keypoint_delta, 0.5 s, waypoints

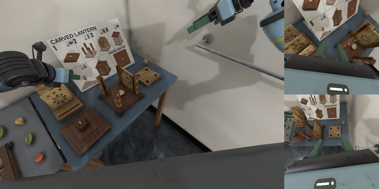R 191 186 465, -60 70 38, 55 1 84, 55. L -301 353 373, 9 74 66, 99 1 -14, 36. Base. Head -7 52. Camera 550, 0 79 62, 100 0 0

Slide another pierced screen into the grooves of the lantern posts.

R500500500 L320513471572500430600500489 B500500500
